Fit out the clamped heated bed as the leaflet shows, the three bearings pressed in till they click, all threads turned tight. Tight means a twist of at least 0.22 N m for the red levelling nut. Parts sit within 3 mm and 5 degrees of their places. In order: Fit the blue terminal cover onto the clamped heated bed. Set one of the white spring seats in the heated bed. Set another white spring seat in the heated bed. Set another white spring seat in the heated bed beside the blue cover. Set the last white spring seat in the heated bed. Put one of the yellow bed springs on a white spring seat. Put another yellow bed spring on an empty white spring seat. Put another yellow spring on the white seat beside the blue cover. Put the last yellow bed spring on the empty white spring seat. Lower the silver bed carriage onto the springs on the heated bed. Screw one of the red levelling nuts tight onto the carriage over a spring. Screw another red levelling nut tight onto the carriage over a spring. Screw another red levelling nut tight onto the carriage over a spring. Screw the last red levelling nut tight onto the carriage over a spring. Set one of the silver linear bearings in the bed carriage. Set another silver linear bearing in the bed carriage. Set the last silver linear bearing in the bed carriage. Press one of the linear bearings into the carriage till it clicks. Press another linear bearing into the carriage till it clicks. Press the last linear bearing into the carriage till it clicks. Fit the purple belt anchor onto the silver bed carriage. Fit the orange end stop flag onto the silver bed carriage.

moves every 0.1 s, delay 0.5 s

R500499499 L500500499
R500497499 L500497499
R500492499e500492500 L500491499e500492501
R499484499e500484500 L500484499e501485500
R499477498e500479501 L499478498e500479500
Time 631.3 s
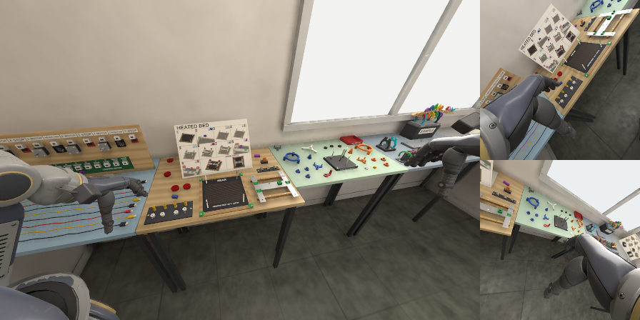C535 R621567327500600500524500597096t515488623i521606624m504606625r487607622l472604602e627570248 L426588320500600500477500403096t515512623i521394624m504394625r487393622l472396602e386597261 E513535

R500474498e500476502 L499474498e498475504
R500475499e500476502 L500475499e499477505
R500479499e500479501 L500479500e500479502
R500480499e500480501 L500480499e500480500
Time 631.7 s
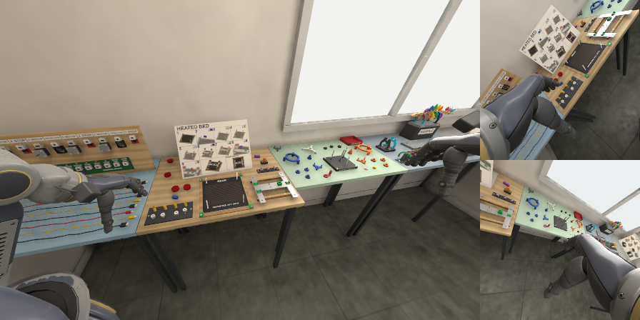C535 R621567327500600500523500597096t515488623i521606624m504606625r487607622l472604602e627571248 L426588320500600500477500403096t515512623i521394624m504394625r487393622l472396602e386598261 E513535

R500480499e500480501 L500480498e500480499
R499480499e500480501 L500480498e500480499
R499480498e500481500 L499480499e500480499
R500483498e500483499 L499484499e502483498
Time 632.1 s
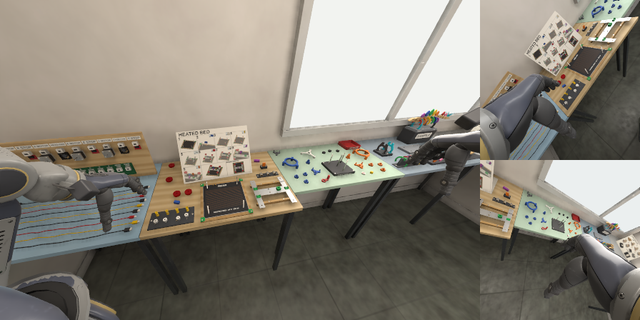C535 R621565327500600500524500597096t515488623i521606624m504606625r487607622l472604602e627570248 L426586320500600500477500403096t515512623i521394624m504394625r487393622l472396602e385597263 E513535

R500490499e500489499 L500491499e502491498
hold
hold
hold
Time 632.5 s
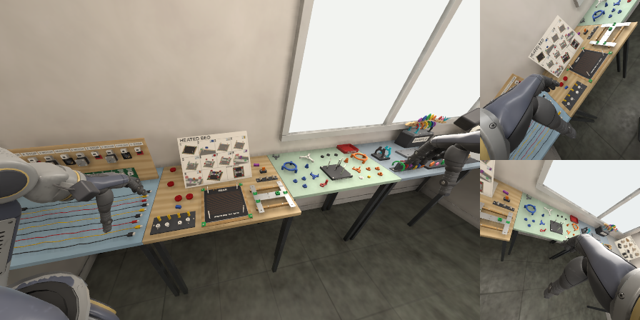C535 R620565327500600500523500597096t515488623i521606624m504606625r487607622l472604602e626570248 L426587320500600500477500403096t515512623i521394624m504394625r487393622l472396602e385597262 E513535

hold
hold
hold
L498502498
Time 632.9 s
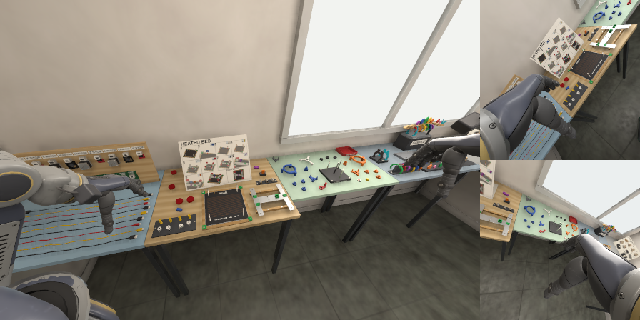C535 R620567327500600500524500597096t515488623i521606624m504606625r487607622l472604602e627570248 L426588320500600500477500403096t515512623i521394624m504394625r487393622l472396602e386598261 E513535

L495506497498499500500
L492511495497497500500e502503489
L490516493496496501500e502505484
L488521491495496501500e504508481
L486525488493496500500e506510478
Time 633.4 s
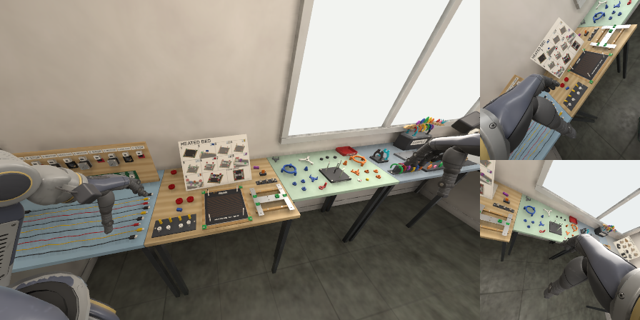C535 R620567327500600500524500597096t515488623i521606624m504606625r487607622l472604602e627570248 L426588320500600500477500403096t515512623i521394624m504394625r487393622l472396602e386597261 E513535

L485529485492495500500e508512474
L486532482492495499500e511514471
L487535479492495499500e514515469
L489537477491495499500e517515468
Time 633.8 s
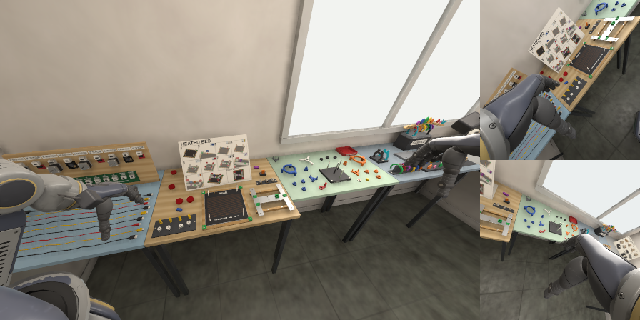C535 R620567327500600500524500597096t515488623i521606624m504606625r487607622l472604602e627570248 L422594318500600494481494402096t515512623i521394624m504394625r487393622l472396602e387600256 E513535

L493539475491495498500e521516469
L498540473491496496500e526517469
L503540473492497496500e530517471
L508538475493498495500e533517474
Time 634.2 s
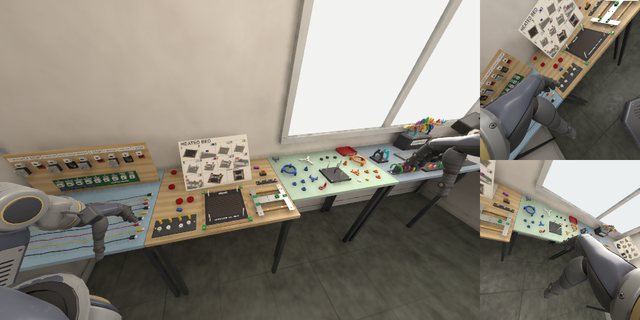C535 R621567327500600500524500597096t515488623i521606624m504606625r487607622l472604602e627570248 L416608311502598482488482402096t515512623i521394624m504394625r487393622l472396602e390605245 E513535

L513536477494499494500e536518478
L517533480496499494500e538518482
L521530485498500494500e540517486
L524526490500502495500e541516492
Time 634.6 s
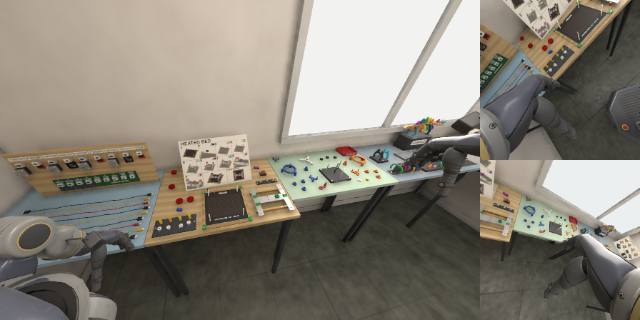C535 R621567327500600500524500597096t515488623i521606624m504606625r487607622l472604602e627570248 L414626299508595469494469405096t515512623i521394624m504394625r487393622l472396602e400613230 E513535

L526521497502502495500e540516498
L525517503504502495500e539516503
L523512508505503497500e537514508
L521507513507504498500e534513513
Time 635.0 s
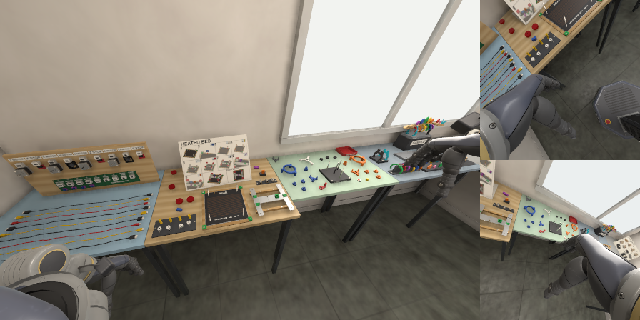C535 R621567327500600500524500597096t515488623i521606624m504606625r487607622l472604602e627570248 L421642290517591462493463408096t515512623i521394624m504394625r487393622l472396602e416621220 E513535

L518503518508504499500e531512516
L513500521509503501500e527511519
L508496523509503502500e521510520
L505493523510503503500e518508522
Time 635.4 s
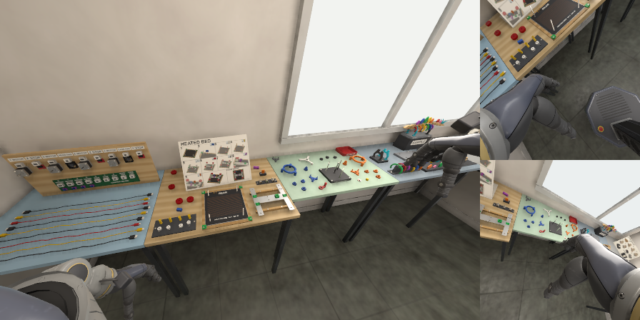C535 R621567327500600500524500597096t515488623i521606624m504606625r487607622l472604602e626570248 L432651290522591465487467407096t515512623i521394624m504394625r487393622l472396602e434628218 E513535

L501491523510503504500e515507521
L497490522509502505500e511506521
L495489520508502506500e507505520
L494489518507502506500e505504518
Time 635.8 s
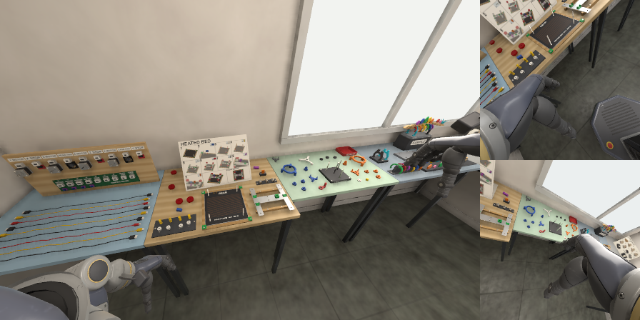C535 R620567327500600500524500597096t515488623i521606624m504606625r487607622l472604602e626570248 L440652298520595475482479404096t515512623i521394624m504394625r487393622l472396602e448633224 E513535

L493490516506501506500e503503516
L492491513506501506500e501503513
L493492510505501505500e500502511
L494493507503500504500
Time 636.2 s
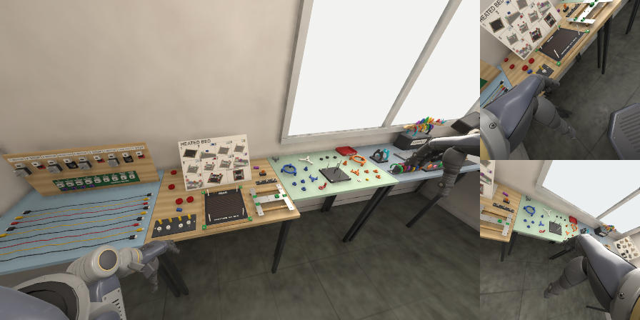C535 R620567327500600500524500597096t515488623i521606624m504606625r487607622l472604602e626570248 L440648309513598488479491403096t515512623i521394624m504394625r487393622l472396602e455637233 E513535

L495495505502500502500
L497497502502501501500
L498499500
hold
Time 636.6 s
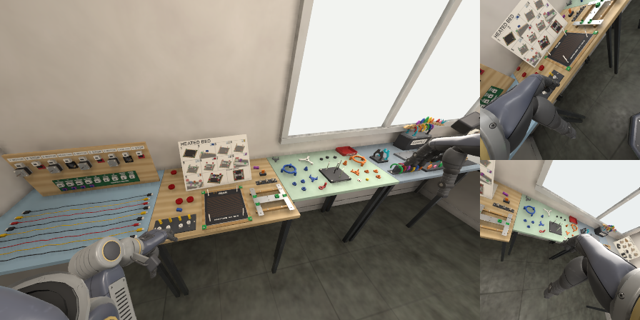C535 R620567327500600500524500597096t515488623i521606624m504606625r487607622l472604602e626570248 L437644317503600497477498403096t515512623i521394624m504394625r487393622l472396602e456638240 E513535

hold
hold
hold
hold
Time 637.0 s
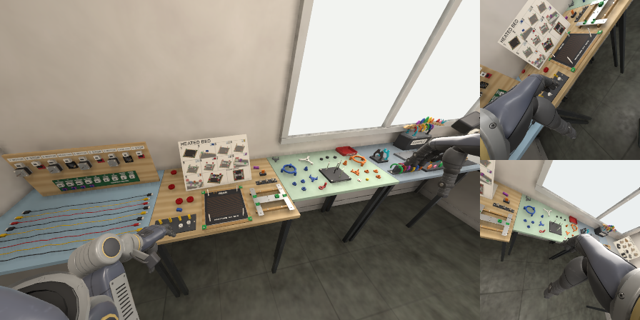C535 R620567327500600500524500597096t515488623i521606624m504606625r487607622l472604602e626570248 L435642319500600500476500403096t515512623i521394624m504394625r487393622l472396602e456638243 E513535

L499500498
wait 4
R498500499501499500500
R496502500501498500500
R494504501502497501500e497512505
R492506502503496501500e495519508
R490508503504495501500e494521508
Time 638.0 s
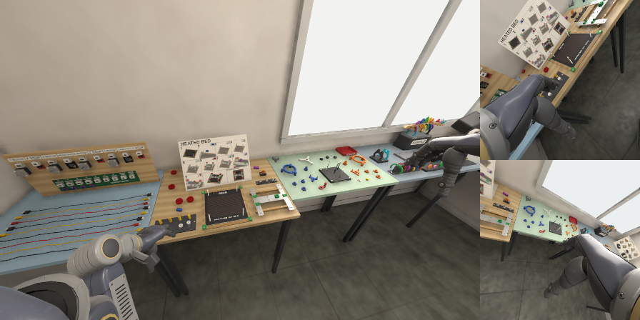C535 R620567327500600500524500597096t515488623i521606624m504606625r487607622l472604602e626570248 L435642319500600500476500403096t515512623i521394624m504394625r487393622l472396602e456638243 E513535

R489510503504494502500e493524507
R488511503505493502500e490528508
R488513502506493502500e487532508
R487515501507494503500e484535508
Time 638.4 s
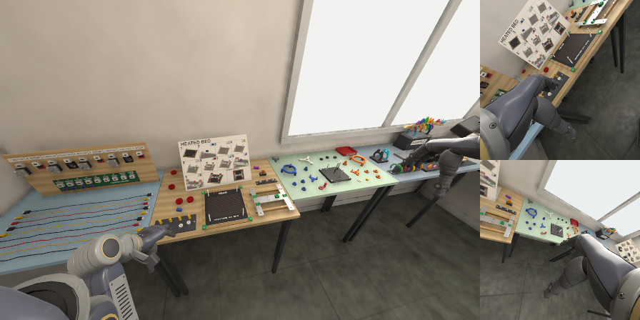C535 R619568328499600502520498598096t515488623i521606624m504606625r487607622l472604602e626573249 L435642319500600500476500403096t515512623i521394624m504394625r487393622l472396602e456638243 E513535

R487517500507494503500e481537507 L499500499
R488519499507495503500e478538506
R489522497507496503500e474539504
R490524494507497503500e470540502
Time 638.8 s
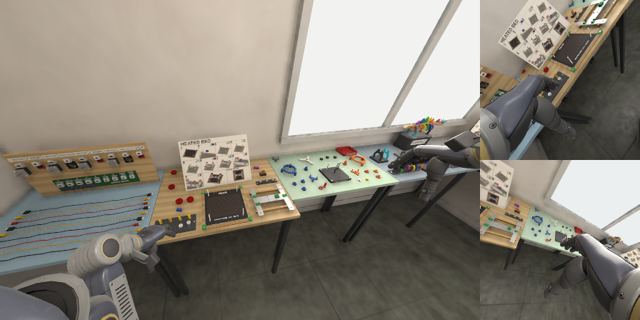C535 R614573330496599509511491599096t515488623i521606624m504606625r487607622l472604602e623584252 L435642319500600500476500403096t515512623i521394624m504394625r487393622l472396602e456639243 E513535

R491526492506498503500e467539499
R493529489505500502500e464537496
R494532486504502502500e462535493
R495534483502503502500e460532490
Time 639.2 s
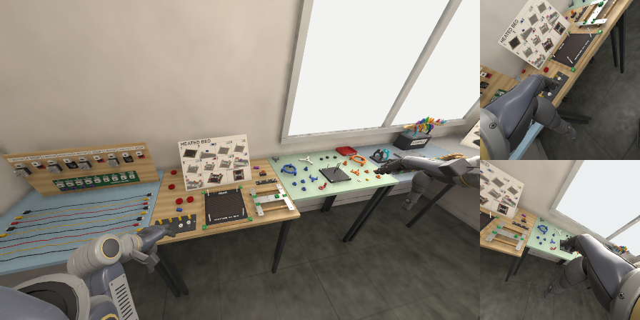C535 R609581330490598520503481598096t515488623i521606624m504606625r487607622l472604602e614600255 L435642319500600500476500403096t515512623i521394624m504394625r487393622l472396602e456638243 E513535

R496536480501504501500e459529486
R496537477499505500500e460525483
R496538473497505500500e461522482
R496538470495505499500e462518480
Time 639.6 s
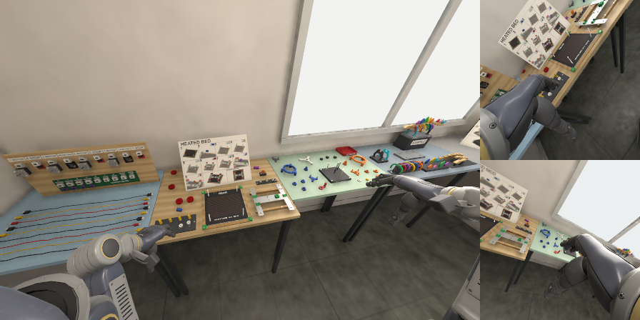C535 R606594327486595528503472596096t515488623i521606624m504606625r487607622l472604602e600617254 L435642319500600500476500403096t515512623i521394624m504394625r487393622l472396602e456638243 E513535

R496537468494505498500e464514478
R497534466493505498500e466510477
R497531465492505497500e470507477
R496528465491504497500e473505477
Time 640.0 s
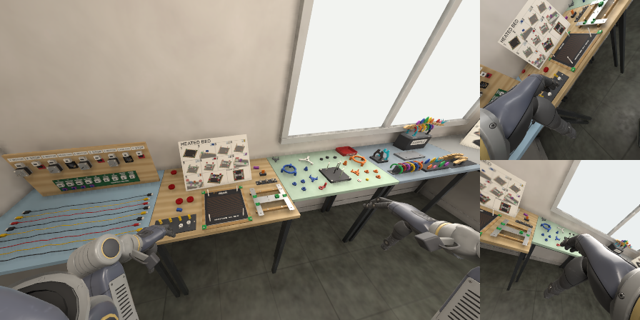C535 R604610318486594530510471595096t515488623i521606624m504606625r487607622l472604602e581631248 L435642319500600500476500403096t515512623i521394624m504394625r487393622l472396602e456638243 E513535

R496525465491504497500e476503478
R497521467491503497500e479501480
R497517471492502497500
R497514475493502497500
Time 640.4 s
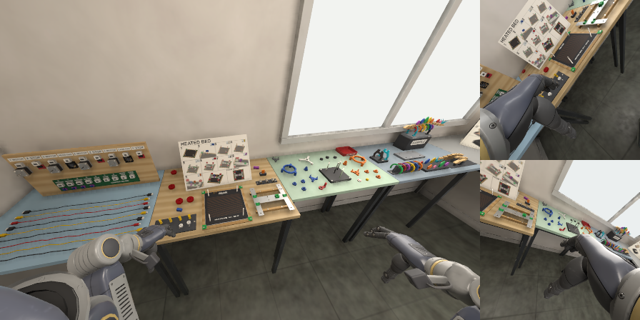C535 R603627303491597522517480596096t515488623i521606624m504606625r487607622l472604602e565638238 L435642319500600500476500403096t515512623i521394624m504394625r487393622l472396602e456639243 E513535

R498510479494502498500
R499507483495501498500
R499504489497500499500
R500502494
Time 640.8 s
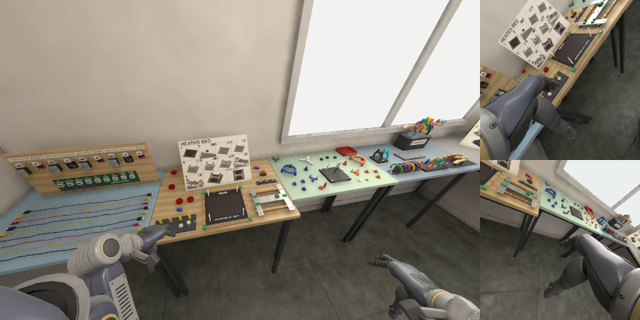C535 R601638288496600509521492597096t515488623i521606624m504606625r487607622l472604602e553639229 L435642319500600500476500403096t515512623i521394624m504394625r487393622l472396602e456639243 E513535

R500500498499500500500
hold
hold
hold
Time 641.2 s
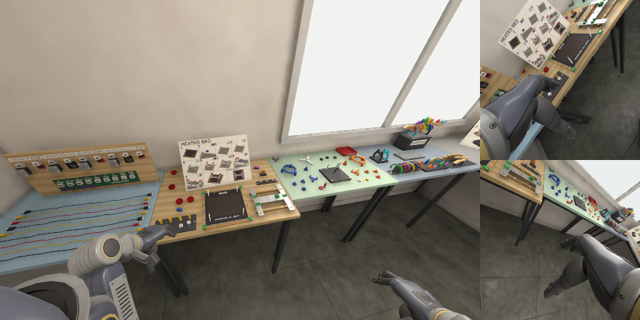C535 R601642280500600501523499597096t515488623i521606624m504606625r487607622l472604602e548639223 L435642319500600500476500403096t515512623i521394624m504394625r487393622l472396602e456638243 E513535

hold
hold
R499500498
hold
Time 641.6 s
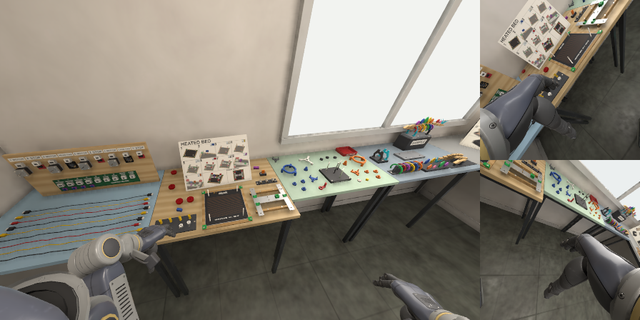C535 R601642279500600500523500597096t515488623i521606624m504606625r487607622l472604602e547639222 L435642319500600500476500403096t515512623i521394624m504394625r487393622l472396602e456638243 E513535

R500499498
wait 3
B505500504
B513500511
B523500520
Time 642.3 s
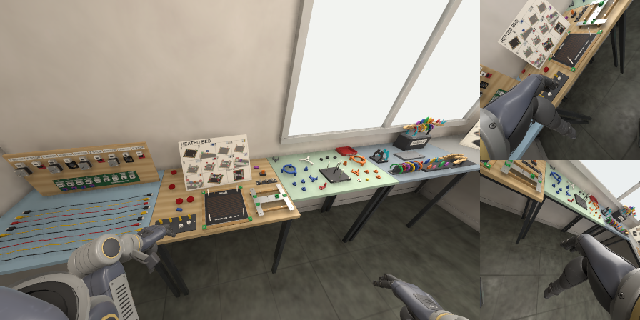C535 R601642279500600500523500597096t515488623i521606624m504606625r487607622l472604602e547639222 L435642319500600500476500403096t515512623i521394624m504394625r487393622l472396602e456638243 E513535

B533500527
B542501534
B549501540
B554501545
B557502548
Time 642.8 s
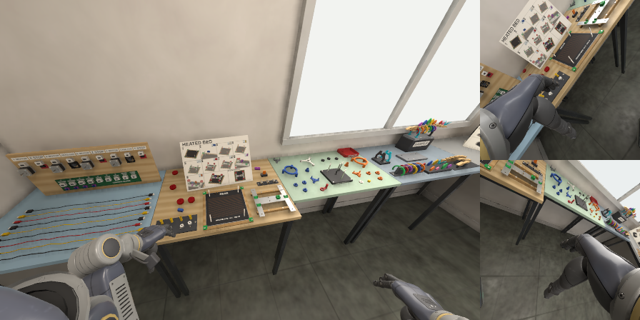C535 R601642280500600500523500597096t515488623i521606624m504606625r487607622l472604602e548639224 L435642320500600501476501403096t515512623i521394624m504394625r487393622l472396602e457639245 E513535

B559502549
B559502550
B558502549
B555502546
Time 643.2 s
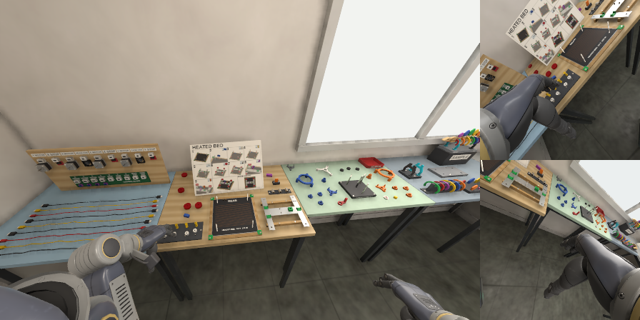C535 R600642279500600500523500597096t515488623i521606624m504606625r487607622l472604602e547639223 L435642319500600500476500403096t515512623i521394624m504394625r487393622l472396602e456638244 E513535

B550501542
B544501537
R499499497 B536500530
B527500523
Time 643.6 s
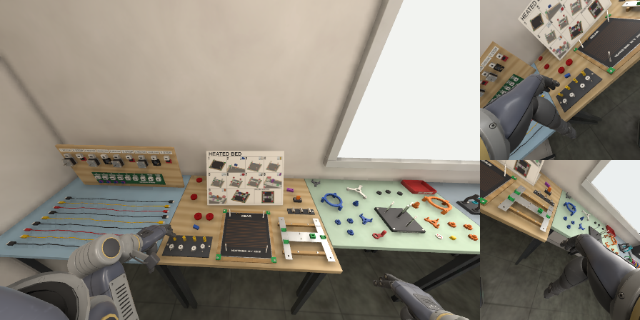C535 R600642279500600500523500597096t515488623i521606624m504606625r487607622l472604602e547639222 L435642319500600500476500403096t515512623i521394624m504394625r487393622l472396602e456638243 E513535

B518500515
B508500507
hold
hold
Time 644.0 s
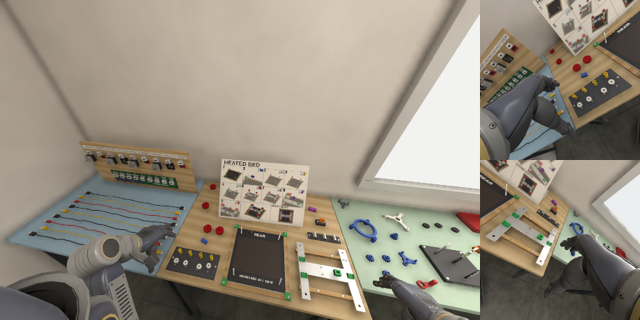C535 R600642278500600499523501597096t515488623i521606624m504606625r487607622l472604602e547638221 L435642318500600500476500403096t515512623i521394624m504394625r487393622l472396602e456638242 E513535

hold
hold
hold
hold
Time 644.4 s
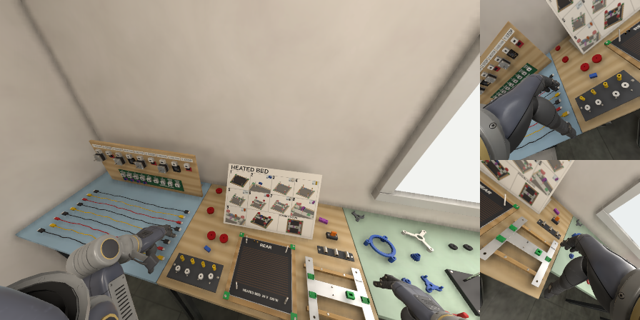C535 R600642278500600499523501597096t515488623i521606624m504606625r487607622l472604602e547638221 L435642318500600500476500403096t515512623i521394624m504394625r487393622l472396602e456638242 E513535

hold
hold
E500501
E493515
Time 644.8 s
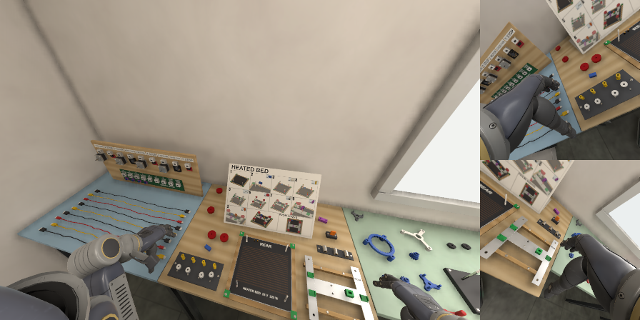C535 R601642279500600500523500597096t515488623i521606624m504606625r487607622l472604602e547639223 L435642319500600500476500403096t515512623i521394624m504394625r487393622l472396602e456638244 E513535

E480542
E466573
E458592
E459590
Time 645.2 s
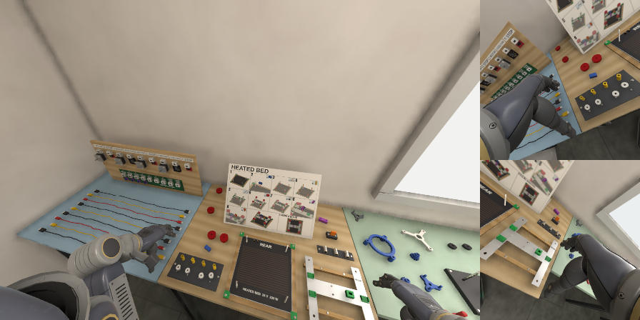C535 R601642279500600500523500597096t515488623i521606624m504606625r487607622l472604602e547639222 L435642319500600500476500403096t515512623i521394624m504394625r487393622l472396602e456638243 E513535

E469566
hold
hold
hold
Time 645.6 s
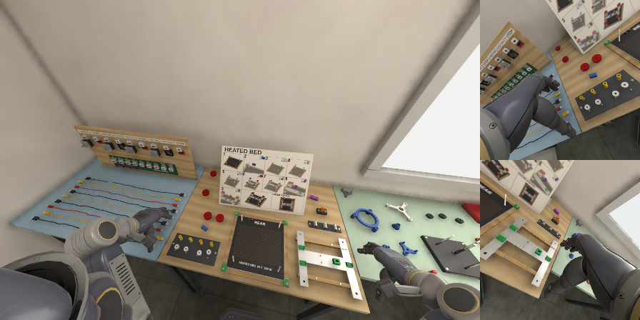C543 R597639287500600500517500599096t515488623i521606624m504606625r487607622l472604602e548635227 L429639316500600500483500401096t515512623i521394624m504394625r487393622l472396602e455635242 E509544

hold
hold
hold
hold
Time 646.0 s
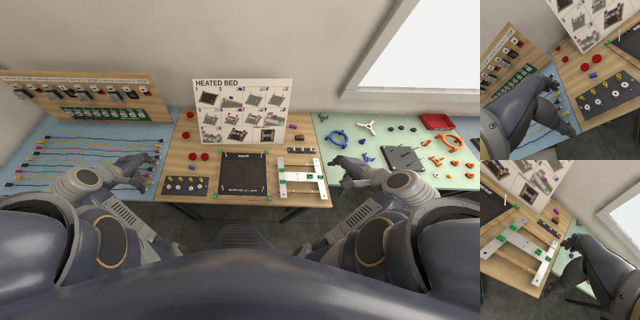C562 R587633305500600500502500600096t515488623i521606624m504606625r487607622l472604602e547630239 L417633309500600500498500400096t515512623i521394624m504394625r487393622l472396602e454630240 E500562

Lm500502500
Li498500500m500519499r500511501l500502501
Li496500500m500544485r500542494l502524507
Li495500500m501555462r502563467l506554496
Lm502540457r503550448l507561468
Li498500500m502517470l505538455
Lm501504488l501511465
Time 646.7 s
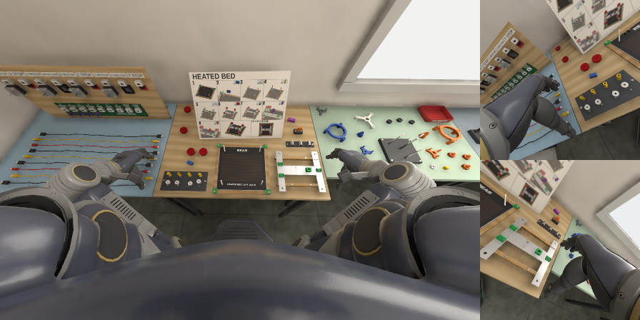C563 R587633306500600500501500600096t515488623i521606624m504606625r487607622l472604602e547629239 L417633309500600500498500400096t515512623i521394624m504396625r487394622l472396602e454629240 E500563

Lm500501494l500500486
Lt500499500i500501500m500500495r500499495l500498494
L503502502500501500500t500491501i500509501
L507505505500503500500t500487501i500512501
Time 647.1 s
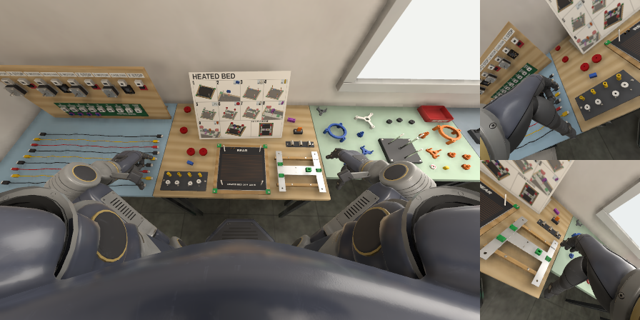C563 R587633306500600500501500600096t515488623i521606624m504606625r487607622l472604602e547629239 L417633309500600500498500400072t515512623i516396624m505455585r490460580l478459586e454629240 E500563

L509507508500504500500t500485501i500515501
L510508508500504500500t500487500i500514500
L510508508501504500500t500487500i500513500
L510508508501504500500t500487500i500512500
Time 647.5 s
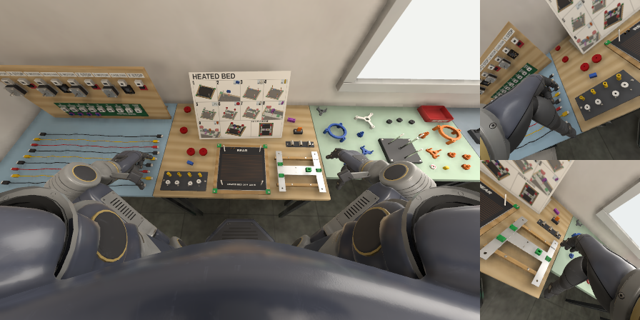C563 R587633306500600500501500600096t515488623i521606624m504606625r487607622l472604602e547629239 L417633309500600500498500400071t515512623i515395624m506457576r490460569l478462562e454629240 E500563

L510507508500504500500t500488500i500512500
L510507509500504500500t500490500i500511500
L510508509500504500500t500491500i500505500
L510508508500503500500t500498500i500504500
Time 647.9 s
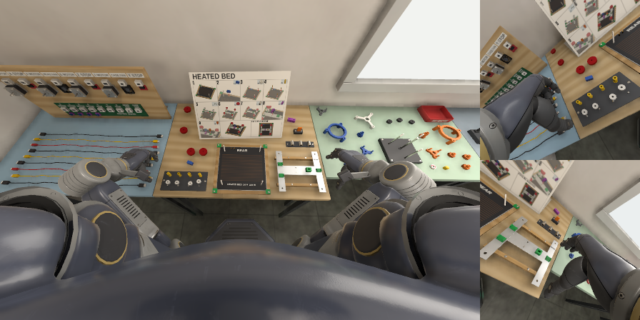C563 R587633306500600500501500600096t515488623i521606624m504606625r487607622l472604602e547629239 L421637312500600500492500400043t515493624i516415625m506456574r490460566l479461560e454629238 E500563

L510507508500503500500t500497500i499502500
L510507508501504500500t500497499i500505499
L510508508501504500500t501486497i502514497m500500497r500500497l500500498
L510508508500504500500t500496499i500504499m500500499r500500499l500500499
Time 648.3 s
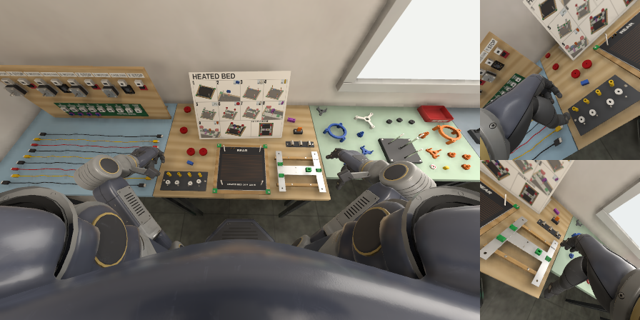C563 R587633306500600500501500600096t515488623i521606624m504606625r487607622l472604602e547629239 L425640317500600500486500401021t515479624i516429625m506457574r490460566l479461560e454629237 E500563

L510507508500504500500t501491498i501508498m500500498r500500498l501500498
L509507509501504500500t499506502i498492502m500500502r500500502l501500501
L510508509501504500500
L510508508500504500500
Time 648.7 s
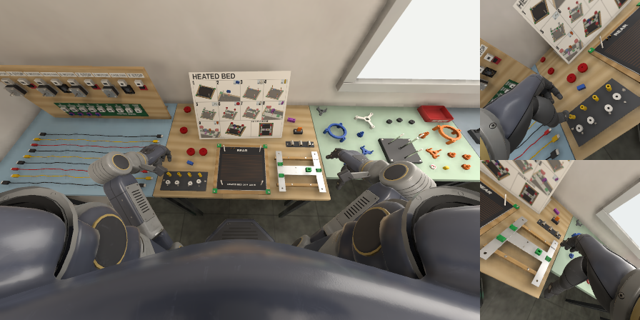C563 R587633306500600500501500600096t515488623i521606624m504606625r487607622l472604602e547629239 L430644321500600500481500402014t515474624i515433625m506457574r490460566l478461560e453629236 E500563

L510507508500504500500t500503500
L510507508500504500500i500499500
L510508508500505500500
L509508507501505500500
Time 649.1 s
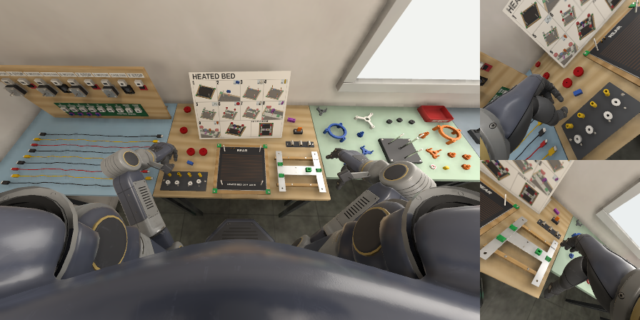C563 R587633306500600500501500600096t515488623i521606624m504606625r487607622l472604602e547629239 L434648325500600500475500403008t515470624i516437625m506457573r490460565l479461559e452629237 E500563

L508509507501504500500
L508509507500503500500
L507509505500502500500
L505510504
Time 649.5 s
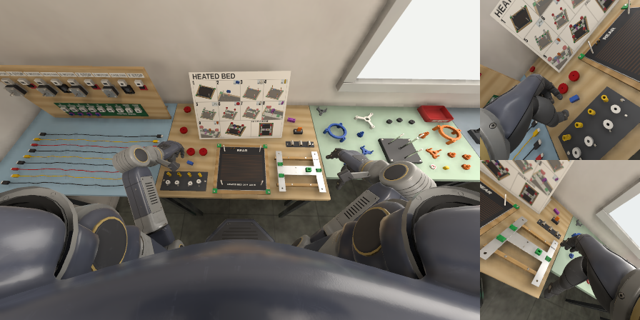C563 R587633306500600500501500600096t515488623i521606624m504606625r487607622l472604602e547629239 L439651329500600500469500405015t515474624i515432625m506456574r490460566l479461560e451629238 E500563

L502510501
L500509500
L500506499
hold
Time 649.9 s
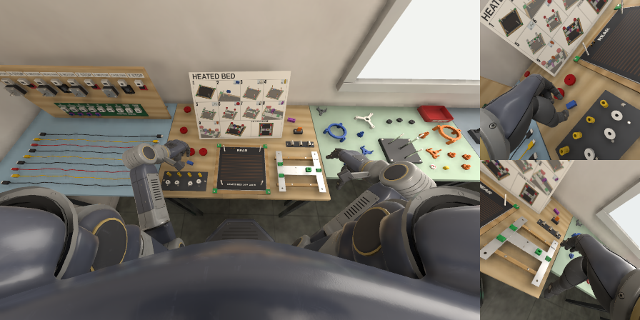C563 R587633306500600500501500600096t515488623i521606624m504606625r487607622l472604602e547629239 L443655332500600500463500407015t515474624i515432625m506456574r490460566l479461560e450630240 E500563

hold
hold
hold
L499507499
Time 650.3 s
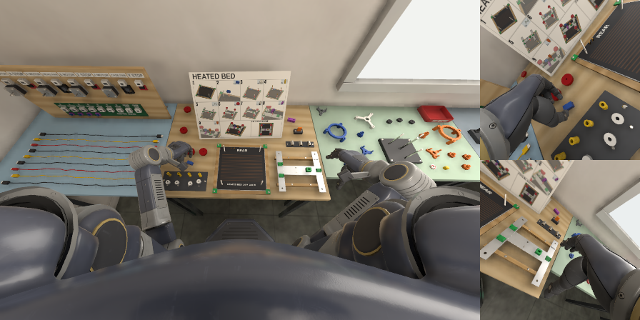C563 R587633306500600500501500600096t515488623i521606624m504606625r487607622l472604602e547629239 L443659333500600500463500407015t515474624i515432625m506456574r490460566l479461560e450629239 E500563

L499514499500500499500
L499515499
L500513499
L500507499
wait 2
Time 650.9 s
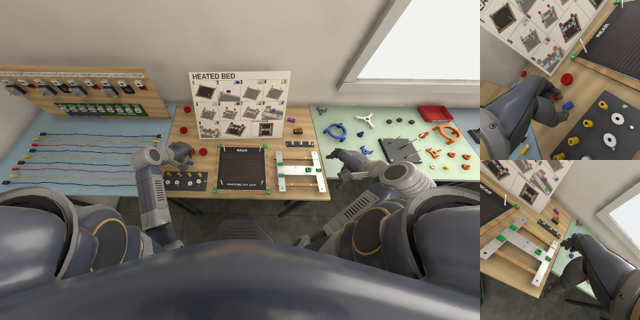C563 R587633306500600500501500600096t515488623i521606624m504606625r487607622l472604602e547629239 L443661333500600500463500407015t515474624i515432625m506456574r490460566l479461560e450629238 E500563

Lt500496500i500504500
Li500505500
Lt500496500i500505500
Lt500496500i501506500
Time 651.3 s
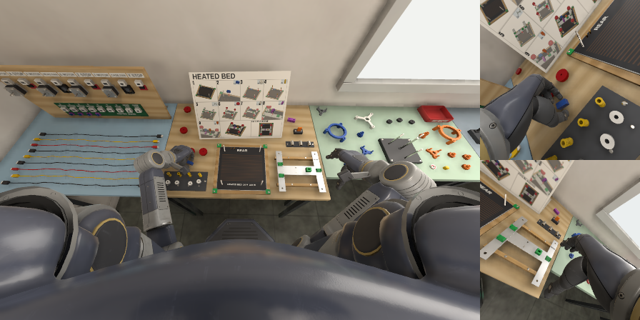C563 R587633306500600500501500600096t515488623i521606624m504606625r487607622l472604602e547629239 L443667333501600500463500407015t515474624i515432625m506456574r490460566l479461560e451629237 E500563

Li501506500
Lt500497500i501506500
Lt500497500i500506500
Lt500498500i500503499r500500499
Lt501494498i501506497m500500498r500500497l500500498
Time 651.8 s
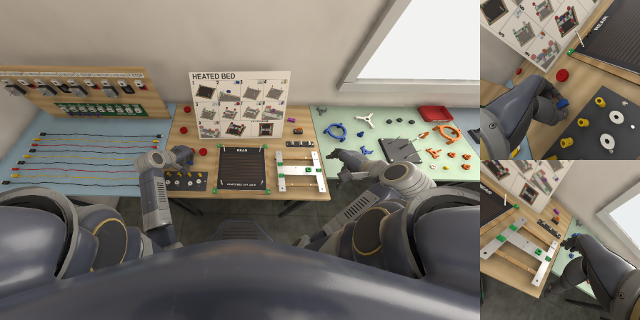C563 R587633306500600500501500600096t515488623i521606624m504606625r487607622l472604602e547629239 L443667333501600500463500407009t515471624i515437626m506457574r490460566l479461560e451629237 E500563

Lt500493498i501506497m500500497
Lt500491498i501508498m500500497r500500497l500500497
Lm500500497r500500497
Lt501492498m500500497r500500497l500500498
